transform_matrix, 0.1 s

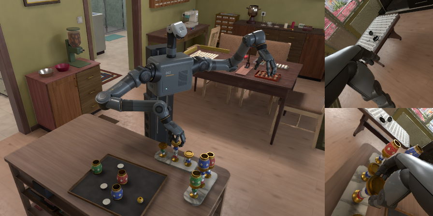R 469 -204 149, 0 0 -100, 89 45 0, 47, tips 16 14 124, 26 77 125, 6 77 125, -13 41 59. L 423 462 449, 0 0 -100, -100 0 0, 96, tips 17 13 122, 29 -106 123, 6 -107 125, -18 -107 121. Camera 1441 -857 1020, -76 43 -49, 49 87 2
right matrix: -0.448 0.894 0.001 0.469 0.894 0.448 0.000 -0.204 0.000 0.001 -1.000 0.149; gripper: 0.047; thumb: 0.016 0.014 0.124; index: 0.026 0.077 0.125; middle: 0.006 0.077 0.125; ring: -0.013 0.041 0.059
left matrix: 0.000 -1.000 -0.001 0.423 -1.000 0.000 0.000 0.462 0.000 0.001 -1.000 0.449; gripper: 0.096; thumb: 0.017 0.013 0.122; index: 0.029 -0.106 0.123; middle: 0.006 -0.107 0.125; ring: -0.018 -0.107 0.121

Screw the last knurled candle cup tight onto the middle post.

right matrix: -0.403 0.915 0.007 0.469 0.915 0.403 0.000 -0.204 -0.003 0.007 -1.000 0.149; gripper: 0.032; thumb: 0.018 0.034 0.121; index: 0.025 0.066 0.123; middle: 0.006 0.066 0.122; ring: -0.013 0.042 0.058
left matrix: 0.000 -1.000 0.000 0.423 -1.000 0.000 0.000 0.462 0.000 0.000 -1.000 0.449
